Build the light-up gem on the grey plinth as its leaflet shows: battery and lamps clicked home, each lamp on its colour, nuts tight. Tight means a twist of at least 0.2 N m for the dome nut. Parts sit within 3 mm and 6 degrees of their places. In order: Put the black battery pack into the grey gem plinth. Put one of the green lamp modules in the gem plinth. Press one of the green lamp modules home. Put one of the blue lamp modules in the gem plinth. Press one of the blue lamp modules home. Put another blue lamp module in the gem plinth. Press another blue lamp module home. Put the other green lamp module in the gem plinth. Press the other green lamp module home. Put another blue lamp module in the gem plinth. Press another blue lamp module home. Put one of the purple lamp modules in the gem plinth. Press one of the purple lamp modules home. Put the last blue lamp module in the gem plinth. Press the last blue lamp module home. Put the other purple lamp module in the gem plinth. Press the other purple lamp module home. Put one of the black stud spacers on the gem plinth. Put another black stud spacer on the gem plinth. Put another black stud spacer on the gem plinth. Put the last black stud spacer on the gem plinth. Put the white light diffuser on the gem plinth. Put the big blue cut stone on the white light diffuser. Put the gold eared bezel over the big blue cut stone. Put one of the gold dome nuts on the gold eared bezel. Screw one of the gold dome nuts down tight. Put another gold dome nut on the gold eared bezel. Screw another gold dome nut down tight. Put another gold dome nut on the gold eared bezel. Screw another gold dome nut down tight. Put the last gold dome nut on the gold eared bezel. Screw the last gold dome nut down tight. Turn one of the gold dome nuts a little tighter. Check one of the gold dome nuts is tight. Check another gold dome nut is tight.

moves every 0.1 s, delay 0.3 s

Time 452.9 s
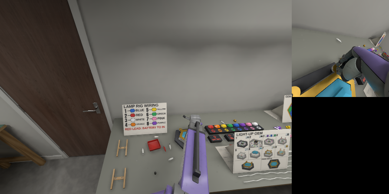C535 R609691401498600499581502558000t515543619i523557622m506554621r492530572l483530563e581638358

R500499501499558499500t500491503i500501500l500500503
R500499501499558500500t500498501r500501503l500501502
R500499500499558500500t500501500l500501502
R500499500499558500500t500503499r499501503
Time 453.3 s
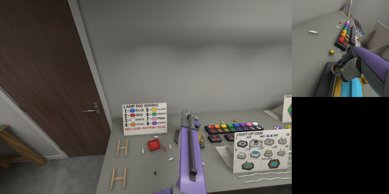C535 R609692401500600501599500486010t515534622i524560622m506559623r492530574l482531566e574638374

R500499500498555500500l500501504
R500499500498537500500
hold
R500499499499504501500
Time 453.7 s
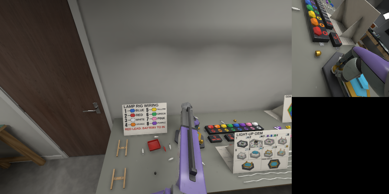C535 R609691401501600501561501421011t515534622i524560622m506560623r491531577l482532568e579639394

R500499499
hold
hold
hold
